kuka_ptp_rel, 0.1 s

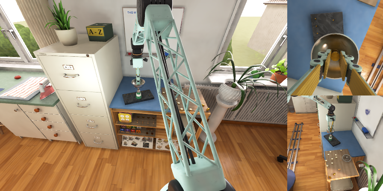R joints 20 49 76 0 55 -83, 905 -317 221, 0 0 -100, -89 45 0, 24. Torso joints 174. Base. Camera 52 164 817, 67 -42 -62, -54 -84 0

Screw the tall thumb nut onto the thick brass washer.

PTP_REL {A1 0.03, A2 0.04, A3 -0.01, A4 -0.01, A5 -0.01, A6 8.67}
GRIP(13.4)
